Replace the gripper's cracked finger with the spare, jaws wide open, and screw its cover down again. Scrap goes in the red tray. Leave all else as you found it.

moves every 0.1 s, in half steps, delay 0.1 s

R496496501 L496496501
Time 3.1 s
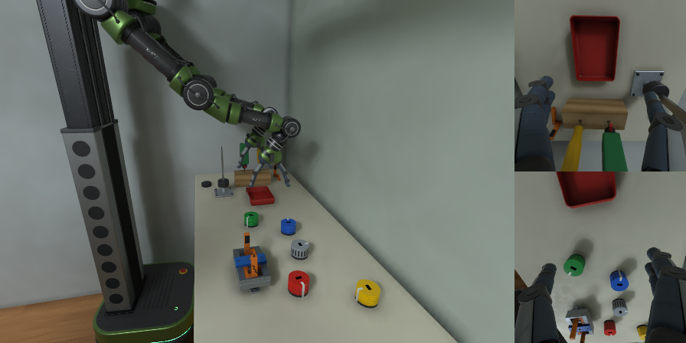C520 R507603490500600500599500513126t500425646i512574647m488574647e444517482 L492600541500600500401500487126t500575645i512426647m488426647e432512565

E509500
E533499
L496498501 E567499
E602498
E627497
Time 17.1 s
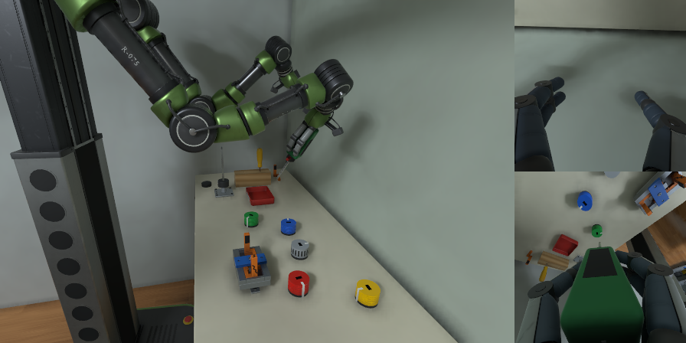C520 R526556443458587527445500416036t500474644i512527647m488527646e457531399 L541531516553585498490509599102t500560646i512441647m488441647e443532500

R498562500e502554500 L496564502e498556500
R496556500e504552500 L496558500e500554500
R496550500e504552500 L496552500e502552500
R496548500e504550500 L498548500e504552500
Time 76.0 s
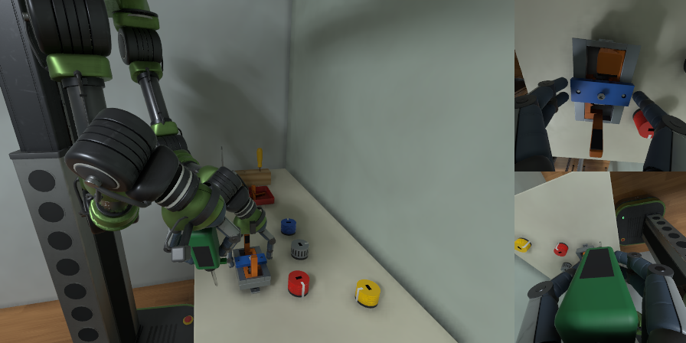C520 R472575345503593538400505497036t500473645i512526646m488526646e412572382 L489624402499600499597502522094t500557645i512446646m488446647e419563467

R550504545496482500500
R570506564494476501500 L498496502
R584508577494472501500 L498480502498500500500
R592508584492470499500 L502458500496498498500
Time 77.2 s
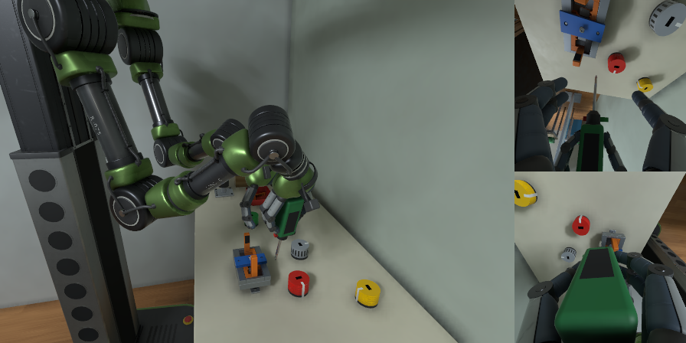C520 R512580378489596525410501457036t500473645i512526646m488526646e430569382 L505587398520588456592499540093t500556646i512446646m488446646e418565473

R535498532 L555470457469490485500
L541518452
L527546453492498495500
L518550458
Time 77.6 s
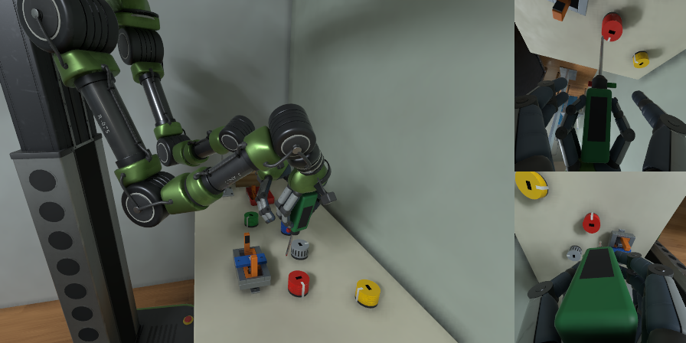C520 R518580383488597523411500454036t500473645i512526646m488526646e436568382 L514582391529577443589500546093t500556646i512446646m488446647e422564472

L513538473
hold
L500506498500500500500
hold
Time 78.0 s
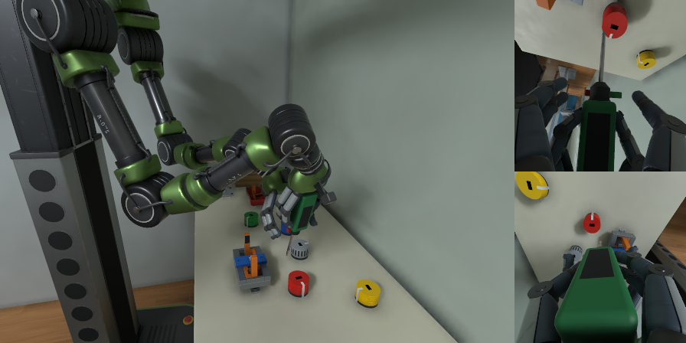C520 R518580383488597523411500454036t500473645i512526646m488526646e436568383 L517589386530576443589500546093t500556646i512446646m488446647e423562470

hold
hold
L486496497
L477496492
L471496489
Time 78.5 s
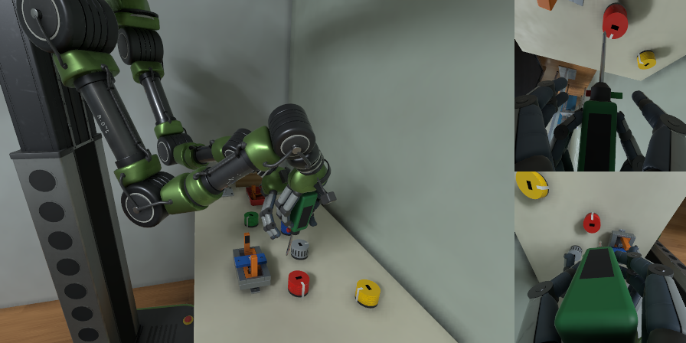C520 R518580383488597523411500454036t500473645i512526646m488526646e436568383 L516588386530577443589500546093t500556646i512446646m488446647e423562470

L469496487
L471496489
L473498489
hold
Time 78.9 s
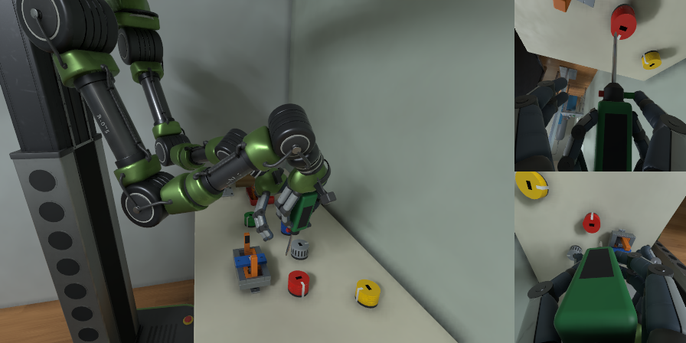C520 R518580383488597523411500454036t500473645i512526646m488526646e436568382 L512588384530577443589500546094t500557646i512446646m488446647e421563469

L488498497t500497500
hold
hold
L507490513t500497500
L513482526
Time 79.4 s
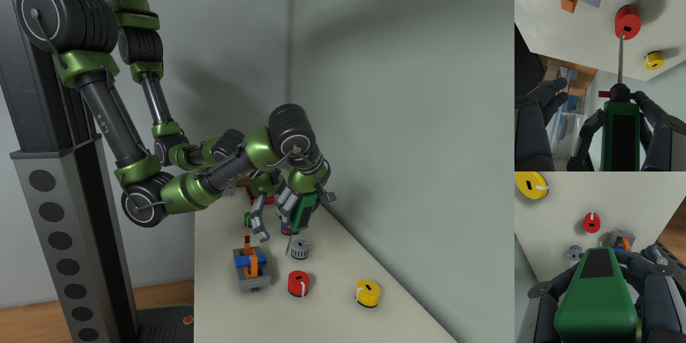C520 R518580383488597523411500454036t500473645i512526646m488526646e436568382 L510588383530577443589500546094t500557645i512446646m488446647e421563469

L514466540t500497500
L507454549t500499500
L498440560t500501500
L493432572500496500500
